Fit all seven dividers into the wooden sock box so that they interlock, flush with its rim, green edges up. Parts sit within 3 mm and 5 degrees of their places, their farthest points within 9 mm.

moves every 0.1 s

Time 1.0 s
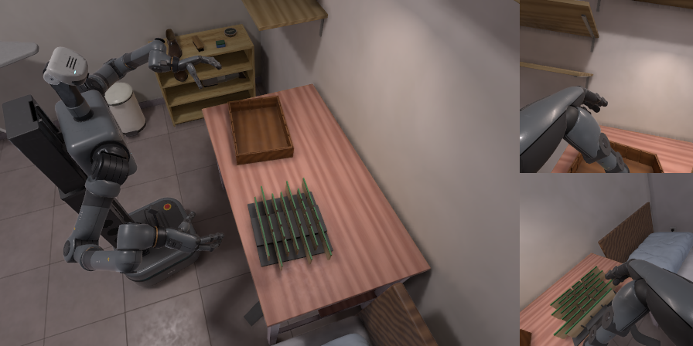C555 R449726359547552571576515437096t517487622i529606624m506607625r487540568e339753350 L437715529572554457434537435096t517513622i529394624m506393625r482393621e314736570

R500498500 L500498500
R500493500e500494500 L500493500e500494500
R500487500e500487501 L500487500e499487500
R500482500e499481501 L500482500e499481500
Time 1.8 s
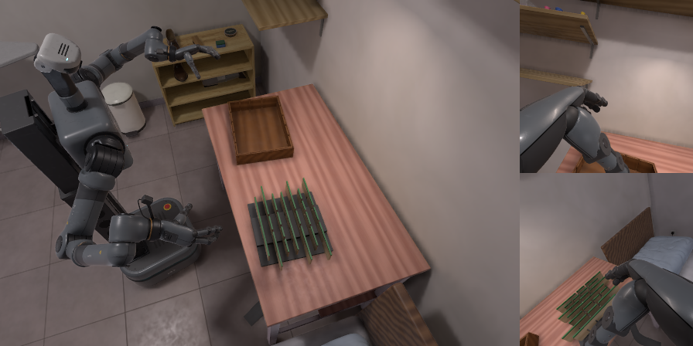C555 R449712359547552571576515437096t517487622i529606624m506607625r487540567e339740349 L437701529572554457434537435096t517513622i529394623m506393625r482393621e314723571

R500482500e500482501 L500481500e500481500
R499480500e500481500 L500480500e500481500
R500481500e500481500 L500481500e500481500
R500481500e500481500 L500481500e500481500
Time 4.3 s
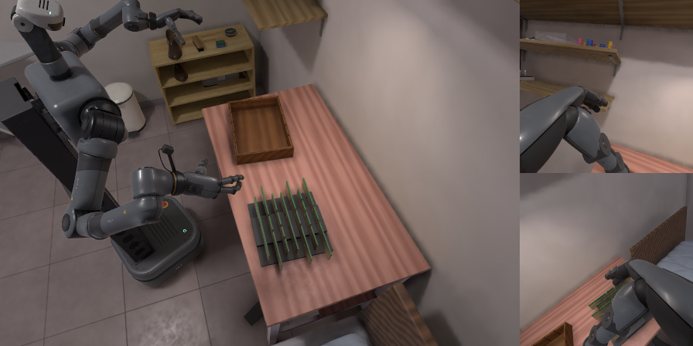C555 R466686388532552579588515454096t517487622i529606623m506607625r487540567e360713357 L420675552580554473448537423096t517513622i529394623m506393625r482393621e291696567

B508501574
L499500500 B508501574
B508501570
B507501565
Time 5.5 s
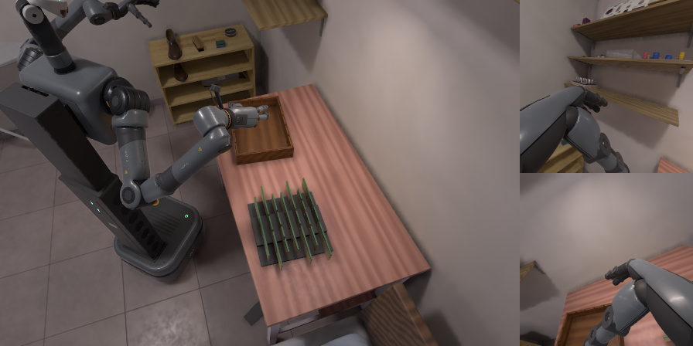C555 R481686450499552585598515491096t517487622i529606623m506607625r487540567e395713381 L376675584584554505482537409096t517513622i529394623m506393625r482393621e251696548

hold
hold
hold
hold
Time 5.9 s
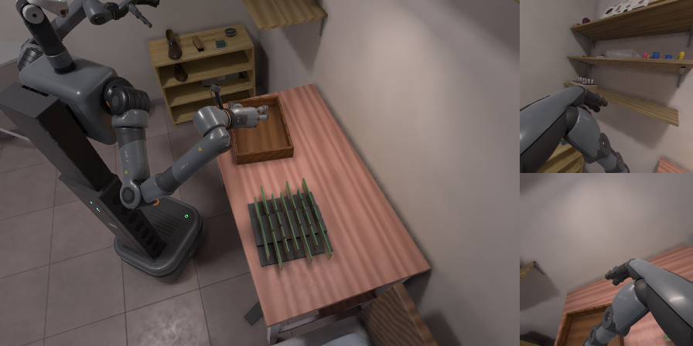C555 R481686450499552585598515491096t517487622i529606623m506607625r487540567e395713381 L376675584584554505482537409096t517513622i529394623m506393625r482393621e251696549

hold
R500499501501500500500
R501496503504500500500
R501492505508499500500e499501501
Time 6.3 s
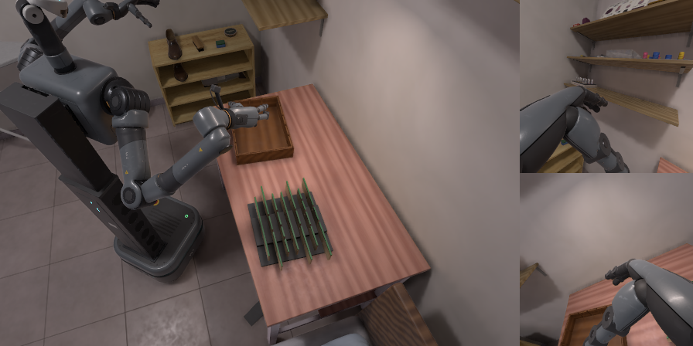C555 R482685450499549587598516492096t517487622i529606623m506607625r487540567e395714381 L376675584584554505482537409096t517513622i529394623m506393625r482393621e251696549

R502488507512499499500e498501500
R503484508516499499500e499504502
R505479508521499500500e499506504
R507474505525500501500e499506505
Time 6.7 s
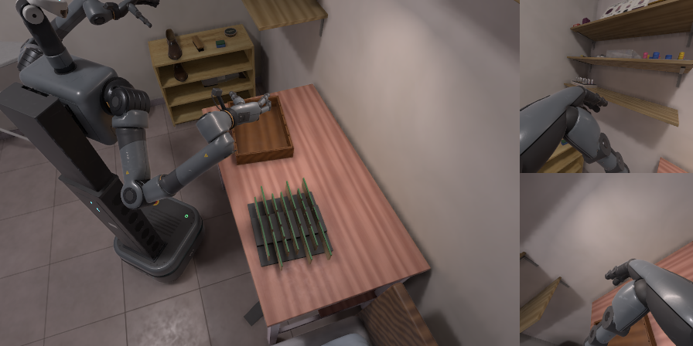C555 R483676454498523597599517498096t517487622i529606623m506607625r487540567e395715382 L376675584584554505482537409096t517513622i529394623m506393625r482393621e251696549

R510471501529502502500e498508506
R514469494533503504500e498509507
R519469485537505506500e498509508
R526473474540507508500e497510508
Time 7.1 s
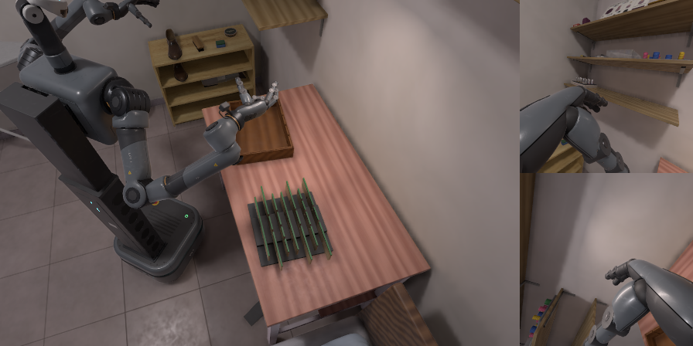C555 R491660450503472596597523503096t517487622i529606623m506607625r487540567e394718384 L376675584584554505482537409096t517513622i529394623m506393625r482393621e251695548

R533481463542510511500e497511509
R539494453544512515500e497512510
R545511444546514520500e496512511
R549532439546516525500e496512512
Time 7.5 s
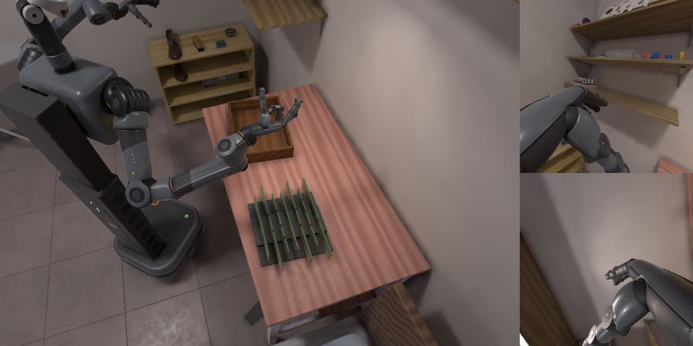C555 R510659426532424556589544509096t517487622i529606623m506607625r487540567e394723388 L376675584584554505482537409096t517513622i529394623m506393625r482393621e251696549

R548554439545517529500e496511512
R543571442545518532500e497511511
R532575448546518532500e499509510
R519568455547518529500e501507508
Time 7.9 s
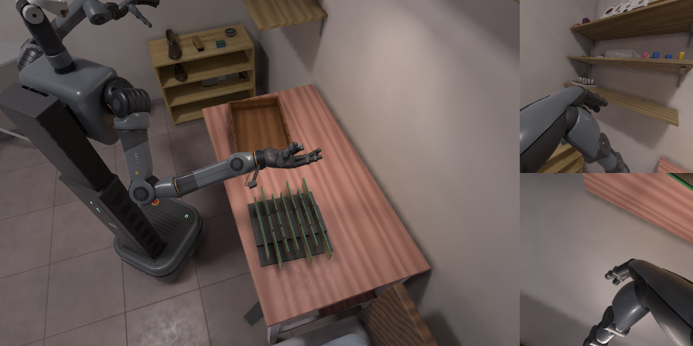C555 R528689400574433489567569529096t517487622i529606623m506607625r487540567e393728394 L376675584584554505482537409096t517513622i529394623m506393625r482393621e251696549

R505551457548520523500e504505507
R494536461549522517500e506504506
R488528464549523513500e507503504
R486530467550524510500e509502504
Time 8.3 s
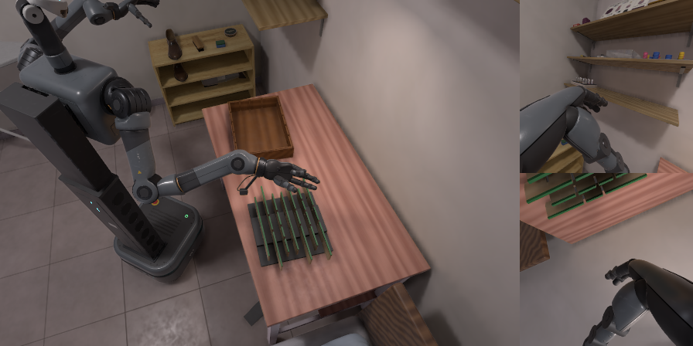C555 R525707381571484432565552555096t517487622i529606623m506607625r487540567e395730396 L376675584584554505482537409096t517513622i529394623m506393625r482393621e251696549

R487538472552524509500e511502504
R489547479554523510500e512501503
R491551488554521510500e512500502
R491547497551519510500e511499502
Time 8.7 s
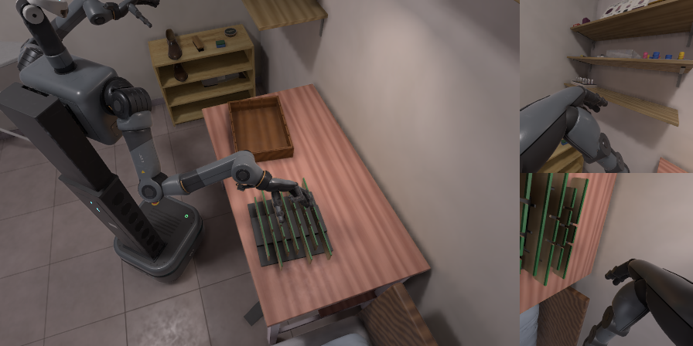C555 R519731373543554428580515558096t517487622i529606623m506607625r487540567e399730398 L376675584584554505482537409096t517513622i529394623m506393625r482393621e251696549

R492539506546517509500e511499502
R492530512541515509500e510499501
R492523515537513509500e509499501
R493517515532511509500e508498501
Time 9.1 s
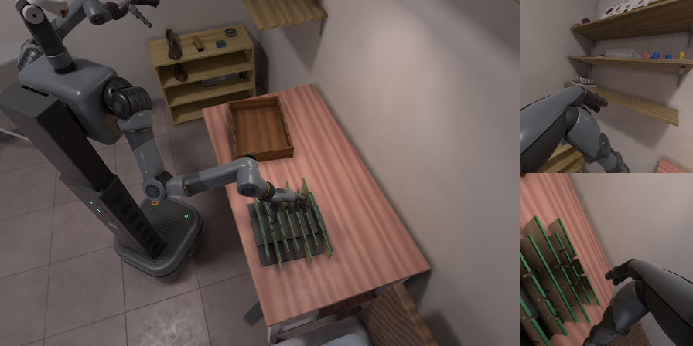C555 R515745380520592467591496542096t517487622i529606623m506607625r487540567e403730399 L376675584584554505482537409096t517513622i529394623m506393625r482393621e251696549

R494512515527509508500e507498501
R496508514523508507500e506499501
R497505511518506506500e505500500
R497502509513504504500e503500500
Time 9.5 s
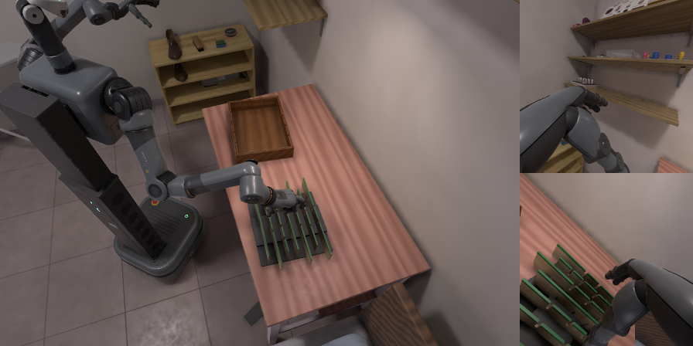C555 R513749387508600496595494530096t517487622i529606623m506607625r487540567e406730399 L376675584584554505482537409096t517513622i529394623m506393625r482393621e251696549

R498501506508502503500
hold
hold
R499500500500500500500
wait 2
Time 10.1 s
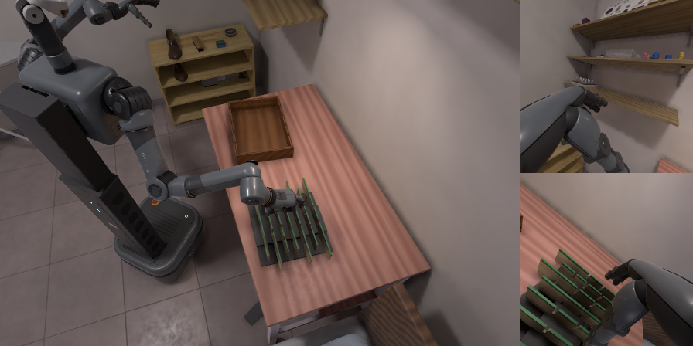C555 R512749388506600501596494529096t517487622i529606623m506607625r487540567e406730399 L376675584584554505482537409096t517513622i529394623m506393625r482393621e251696549

R503503501t500505502i499495501m500494500
R507506502t500511502i499489501m500489500
R512510504t500511502i499489501m500488500
R517514505t500510500i499488500m500488500
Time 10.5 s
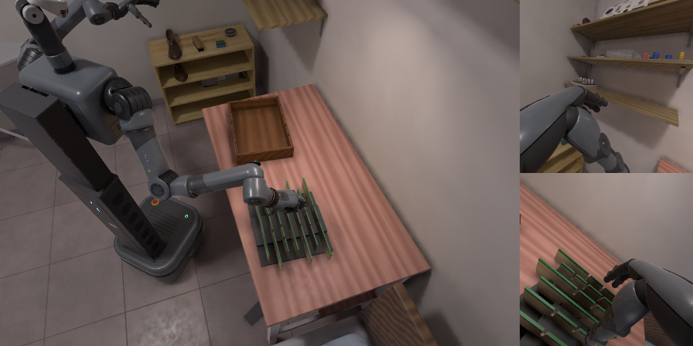C555 R515751389506600502596494529084t517496624i528596625m506597625r487540567e408730400 L376675584584554505482537409096t517513622i529394623m506393625r482393621e251696549

R520516506t500510500i499488500m500488500
R520517506t500510500i499489500m500488500
R520517507t500512500i499488500m500488500
R520517506t500511500i499488500m500488500
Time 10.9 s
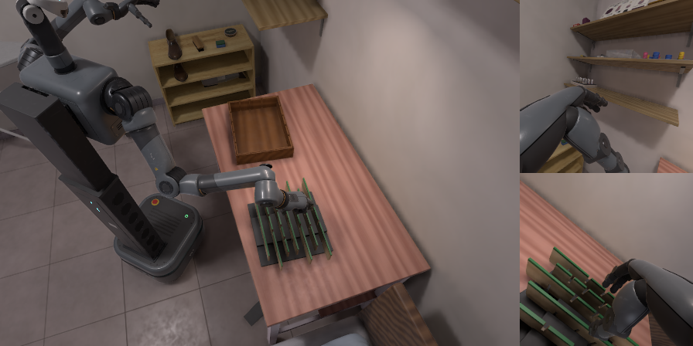C555 R524759392506600502596494529058t517508624i527582625m506583625r487540567e415729403 L376675584584554505482537409096t517513622i529394623m506393625r482393621e251696549

R520517506t500510500i499488500m500488500
R520517506t500509500i499488500m500488500
R520517506t500509500i499487500m500488500
R518515506t500510500i499494500m500489500
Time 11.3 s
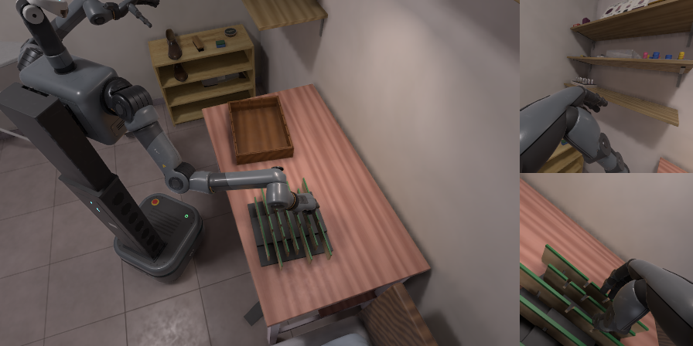C555 R533767395506600502596494529032t517519624i525567625m506568625r487540567e423727406 L376675584584554505482537409096t517513622i529394623m506393625r482393621e251696549

R513511505t500511500i499494500m500495500
R508507503t500502499i500497499m500498499
R504503501t501511497i499492498m500494498r500500498
Rt500503500i500499500m500499500r500500499
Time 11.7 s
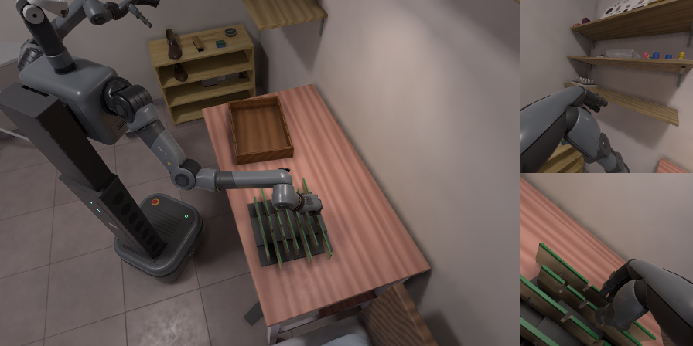C555 R538770396506600502595494529017t517528623i525561624m506562624r487540567e427725408 L376675584584554505482537409096t517513622i529394623m506393625r482393621e251696549

Rt500507498i500498499m500498499
Rt501515495i499494497m500494497r500500498
Rt499499500i500501500m500501500r500500501
R499505500t500504500i500499500m500498500r500500499
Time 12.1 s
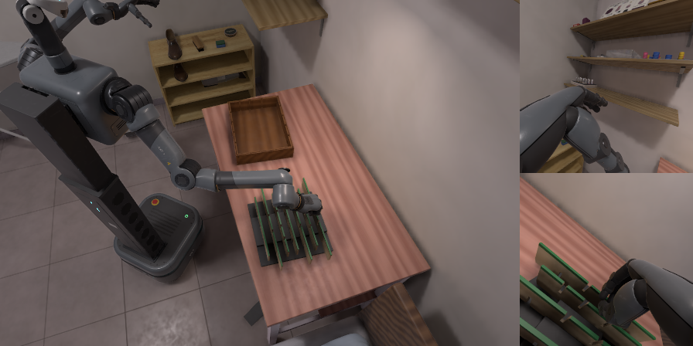C555 R538770396506600502596494529000t518540620i524556622m506557622r487540565e427725408 L376675584584554505482537409096t517513622i529394623m506393625r482393621e251696549

R499511500t501508498i500497500m500496499r500501498
R500513500t500496502i500504501m500503501r500500501
R501512499m500504502
R500513499t499490503
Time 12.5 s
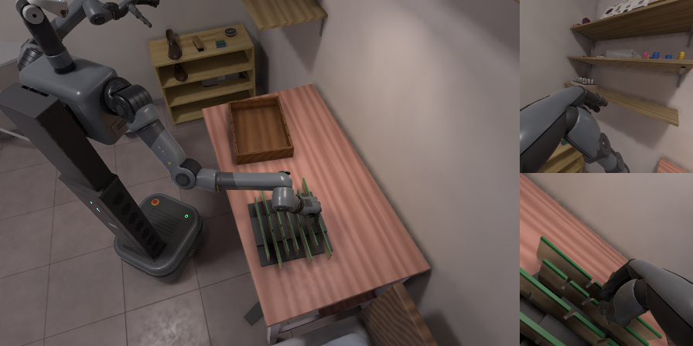C555 R537776396506600502595494529006t517537622i525560624m506559624r487540566e427725409 L376675584584554505482537409096t517513622i529394623m506393625r482393621e251696549

R500512500i500502501
R499510500
R500507500
R500504500
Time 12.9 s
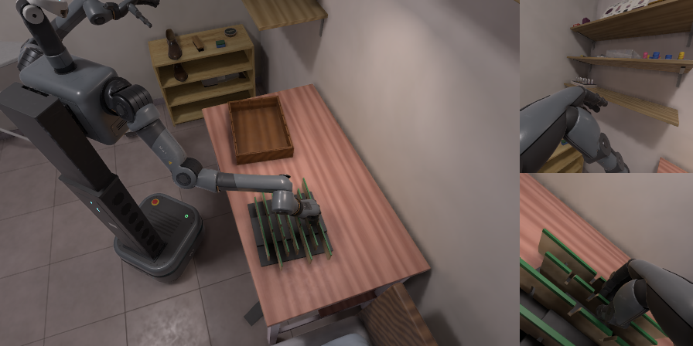C555 R537780396506600502595494529013t517532623i525562625m506561625r487540567e428726409 L376675584584554505482537409096t517513622i529394623m506393625r482393621e251696549

hold
hold
hold
hold
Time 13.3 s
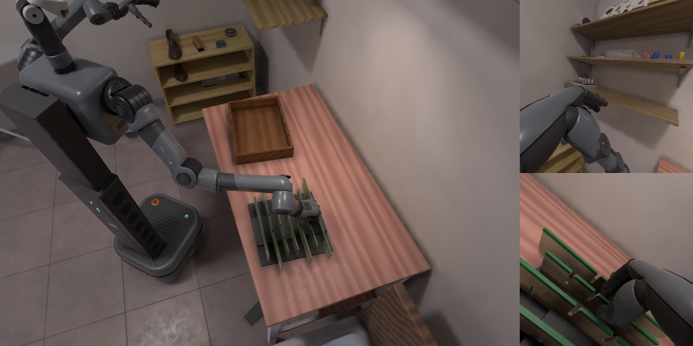C555 R538780396506600502595494529013t517532623i525562625m506561625r487540567e428726410 L376675584584554505482537409096t517513622i529394623m506393625r482393621e251696549

Rt500505500i499494500m500495500
hold
Ri499494500m500495500
Rt500504500i499493500m500494500
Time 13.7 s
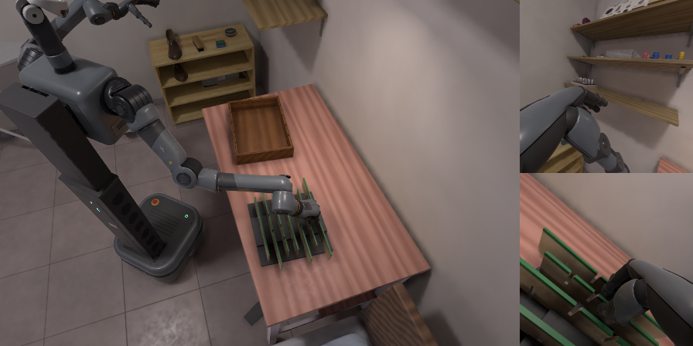C555 R538780396506600502595494529004t517536624i524557625m506556625r487540567e428726409 L376675584584554505482537409096t517513622i529394623m506393625r482393621e251696549

Rt500499500i500498499m500497500
Rt501511496i499493497m500495497r500500499
Rt503524490i499489494m500491494r500500497
Rt504532484i499485493m500488492
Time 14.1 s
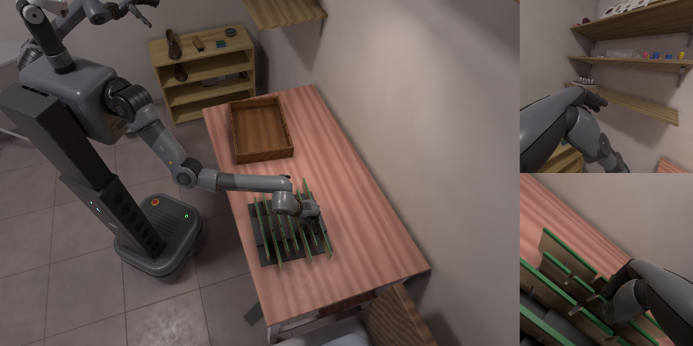C555 R537780396506600502595494529000t517537623i524554625m506554624r487540566e428726409 L376675584584554505482537409096t517513622i529394623m506393625r482393621e251696549

R500496500t504530486r500500497
R500488500i499484493m500487493r500500497
R500475500r500500497
R500462500r500500497
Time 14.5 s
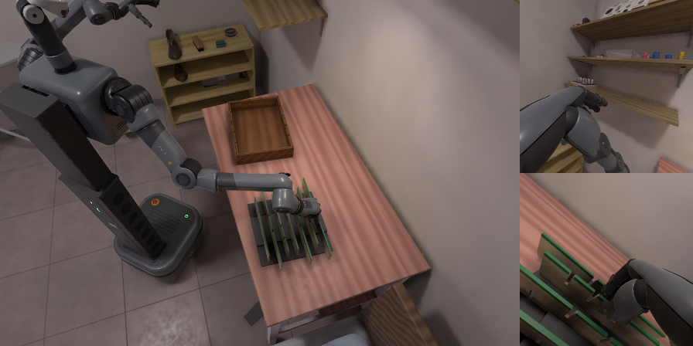C555 R538775396506600501596494529000t516539623i524555625m506554624r487540562e427725408 L376675584584554505482537409096t517513622i529394623m506393625r482393621e251696549

R499457502
R498459505500499500500r500501497
R495470514500496500500
R491484527500492500500
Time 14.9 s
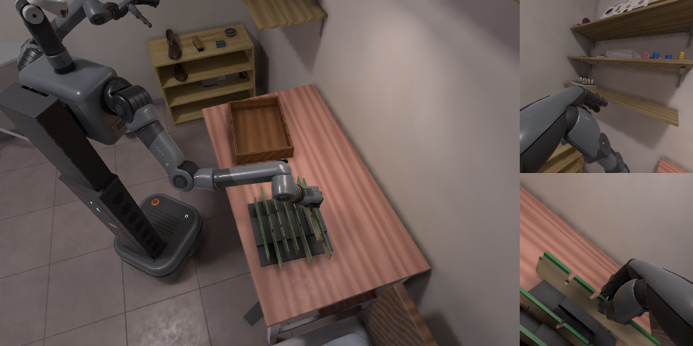C555 R536758399507600501595493531000t516539623i524555625m506554624r487541558e426724405 L376675584584554505482537409096t517513622i529394623m506393625r482393621e251696549

R487495537500489501500r500501498
R485499544500487501500e491511509
R484500549500486500500
R483500550500486500500
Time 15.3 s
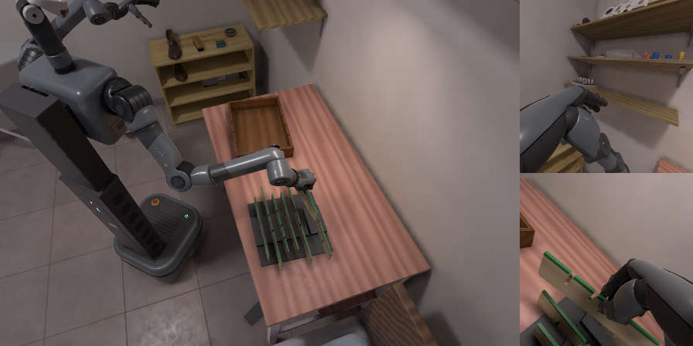C555 R530757418506600502587494549000t516539623i524555625m506554624r487542557e422729408 L376675584584554505482537409096t517513622i529394623m506393625r482393621e251696549

R482501549501486501500
R483501549501486501500
R483500549500486500500
R483500548500486500500
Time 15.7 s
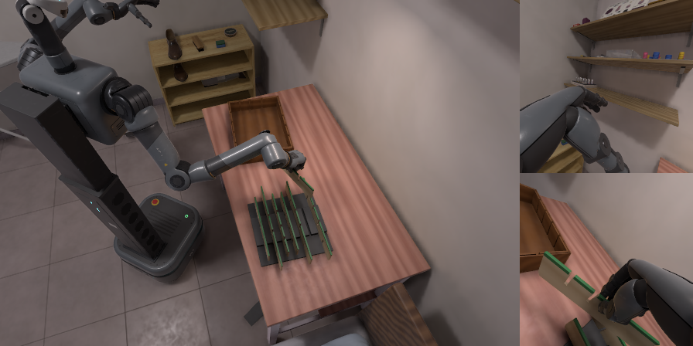C555 R522757440506600503575494566000t516539623i524555625m506554624r487542556e419732412 L376675584584554505482537409096t517513622i529394623m506393625r482393621e251696549

R483501549501486501500
R483501549501486501500
R483500549500486500500
R483500548500486500500
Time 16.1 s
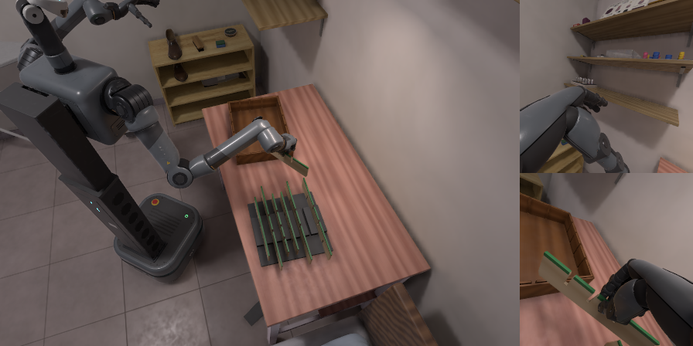C555 R514757461505600504559494581000t516539623i524555625m506554624r487542556e419734416 L376675584584554505482537409096t517513622i529394623m506393625r482393621e251696549

R483500548500486501500
R483500549500486501500
R483500549501486500500
R483500548501486500500e508502519
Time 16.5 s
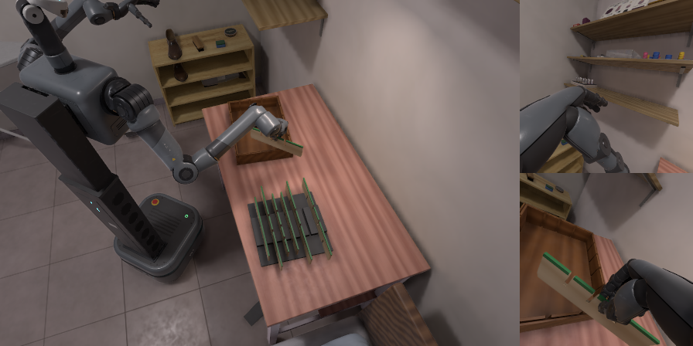C555 R507757483503600505540494591000t516539623i524555625m506554624r487542556e422735421 L376675584584554505482537409096t517513622i529394623m506393625r482393621e251696549

R483500549500486500500
R483500549500486500500
R484500548500486500500
R484500548501486501500t506529486i499483492r500501500
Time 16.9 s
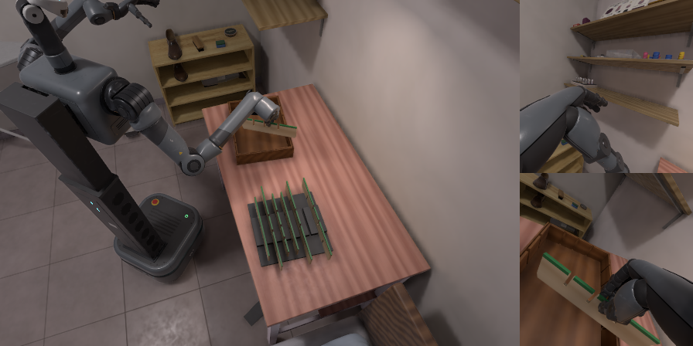C555 R499757505502600505519494598000t516539623i524555625m506554624r487542556e427735430 L376675584584554505482537409096t517513622i529394623m506393625r482393621e251696549

R483500549501487501500
R483500549500487500500
R483500548500486500500
R483500549500486500500
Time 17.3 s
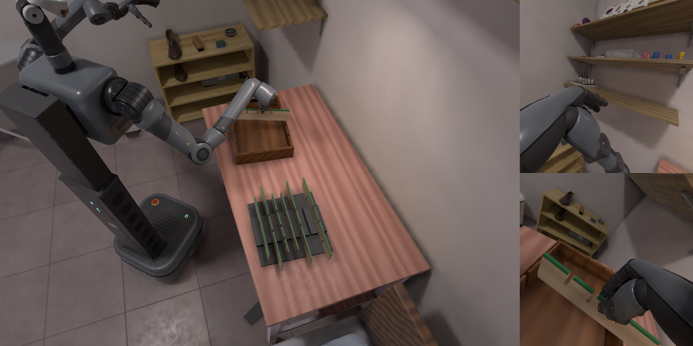C555 R491757527500600505498495600000t517539623i524554625m506554624r486543556e432732442 L376675584584554505482537409096t517513622i529394623m506393625r482393621e251696549

R484500547501487500500
R485500545501487500500
R487502537501489500500
R491505524500493500500
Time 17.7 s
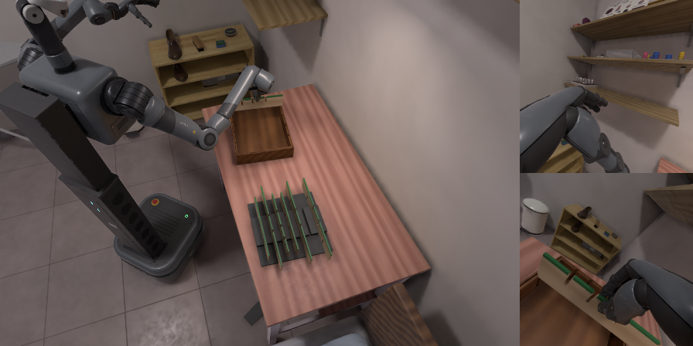C555 R485757546499600506479494598000t517539623i524554625m506554624r486543556e437728455 L376675584584554505482537409096t517513622i529394623m506393625r482393621e251696549

R495506512500497500500
R498505504501499500500
R499504500
hold
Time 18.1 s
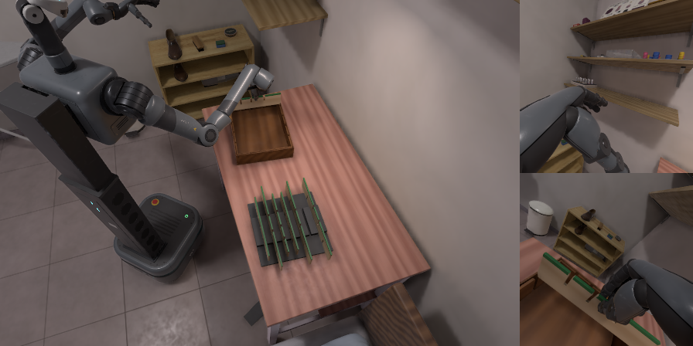C555 R483760550499600506476494597000t517539623i524554625m506554624r486543556e436728458 L376675584584554505482537409096t517513622i529394623m506393625r482393621e251696549

hold
hold
R500502497502500501500
R500504495504501502500
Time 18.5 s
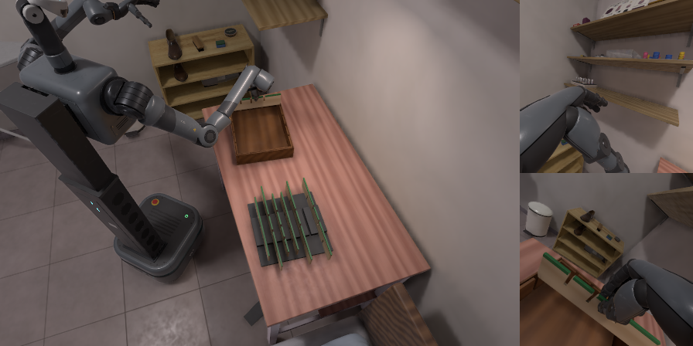C555 R483761549498600508476492597000t517539623i524554625m506554624r486543556e436728457 L376675584584554505482537409096t517513622i529394623m506393625r482393621e251696549

R500504496503501502500
R501504498
R501505500
R500506500
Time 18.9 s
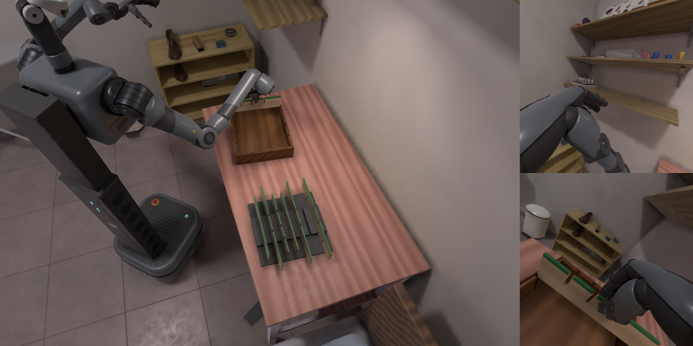C555 R483763549497599510477489597000t517539623i524554625m506554624r486543556e435729456 L376675584584554505482537409096t517513622i529394623m506393625r482393621e251696549

R499507500
R500508499
R500505499
hold
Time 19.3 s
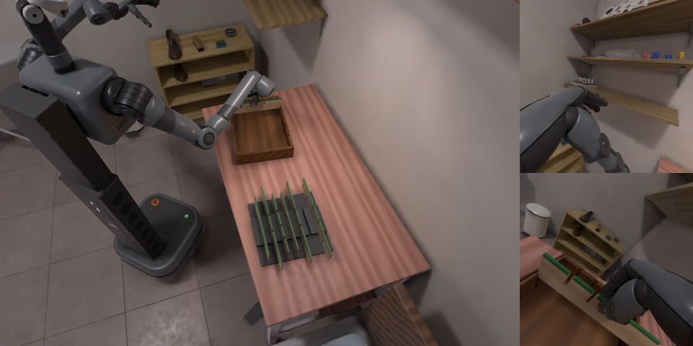C555 R483766548496599510477490597000t517539623i524554625m506554624r486543556e435730456 L376675584584554505482537409096t517513622i529394623m506393625r482393621e251696549

hold
hold
R500505500
R500511500
R499517500
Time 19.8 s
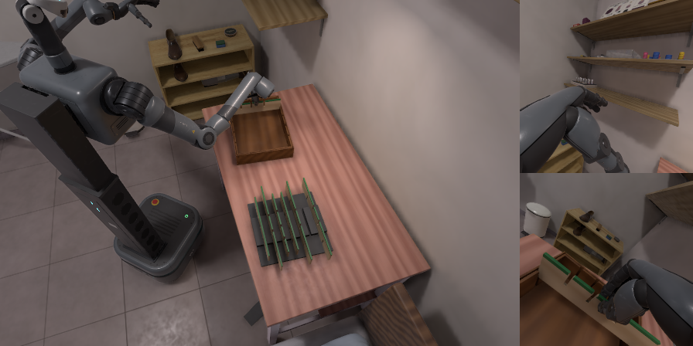C555 R483768549497599510477489597000t517539623i524554625m506554624r486543556e434730456 L376675584584554505482537409096t517513622i529394623m506393625r482393621e251696549

R499521500
R500521500
R500519500
R500515500
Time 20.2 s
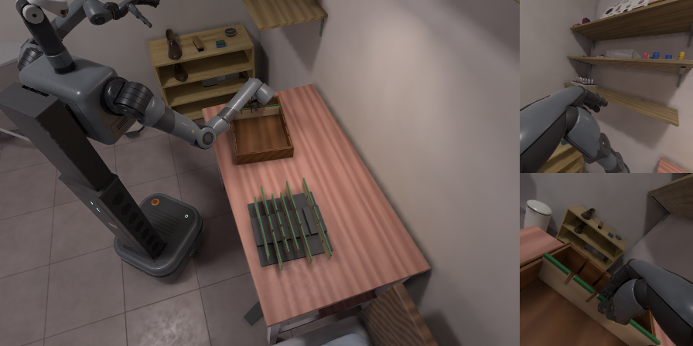C555 R483777549496599510477489597000t517539623i524554625m506554624r486543556e433730457 L376675584584554505482537409096t517513622i529394623m506393625r482393621e251696549

R500510499
R500505499
hold
hold
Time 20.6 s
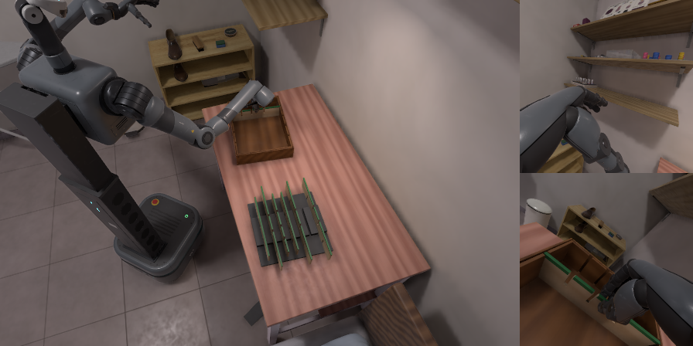C555 R483779549497599510477489597000t517539623i524554625m506554624r486543556e433731457 L376675584584554505482537409096t517513622i529394623m506393625r482393621e251696549

hold
Rt502515495i499491497m500494497
R500502500t499500500i500499500m500499500
Rt500499500i500501500m500501500
Rt500499500i500502500m500502500
Rt500499500i500502500m500502500
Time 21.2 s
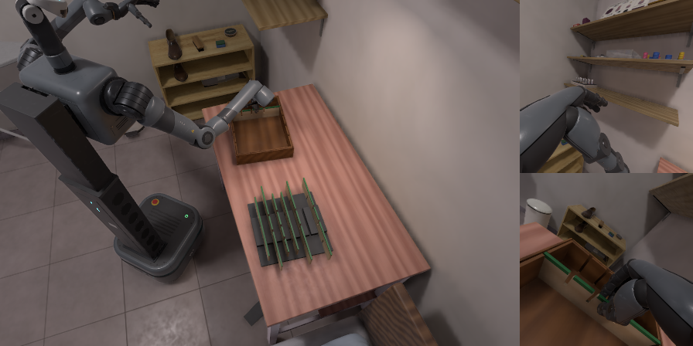C555 R483779549497599510477489597003t517536623i524557625m506556624r486543556e433731457 L376675584584554505482537409096t517513622i529394623m506393625r482393621e251696549

Rt500498500i500503500m500503500
Rt500495500i501505500m500505500r500499504
Rr500499505
Rt500497500r500499505
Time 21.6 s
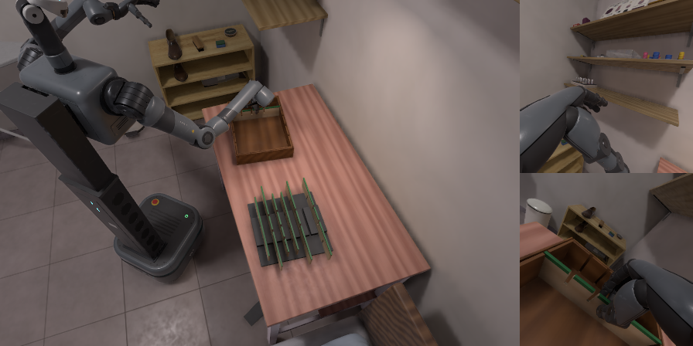C555 R483780549497599510477489597012t517532623i525561625m506560624r487542560e433731457 L376675584584554505482537409096t517513622i529394623m506393625r482393621e251696549

R500495499r500499505e498501502
R500487500m500501500r500499505
R500479498500501500500r500499504
R502474491500502500500
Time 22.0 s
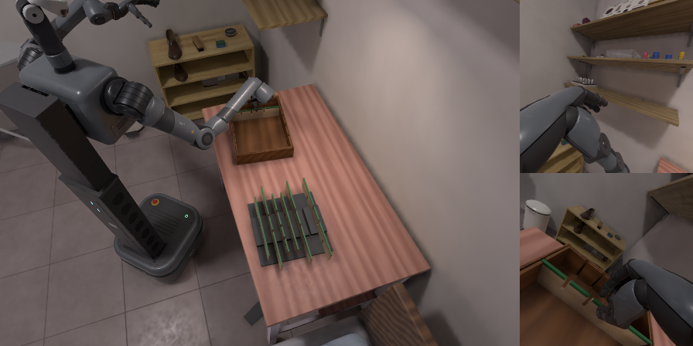C555 R483773548497599510478490597014t517532623i525562625m506562624r487541566e433731457 L376675584584554505482537409096t517513622i529394623m506393625r482393621e251695548

R503479479500505500500
R505489465500510500500r500500501
R507497454499513500500
R508499450499513500500
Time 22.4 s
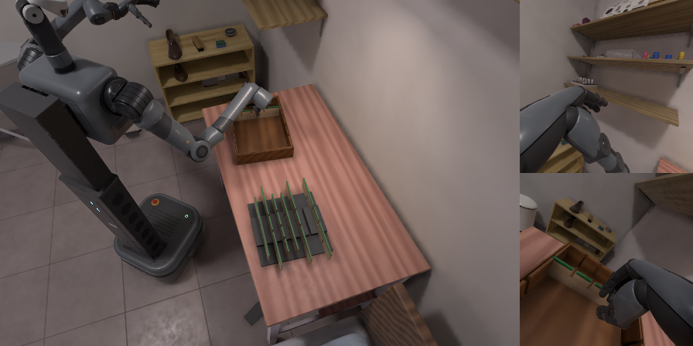C555 R486769531499600510493490599014t517532623i525562625m506562624r487541567e429735444 L376675584584554505482537409096t517513622i529394623m506393625r482393621e251696548

R508500448500514500500
R508500448500514500500
R508500448499514500500e478506471
R508500448499515500500
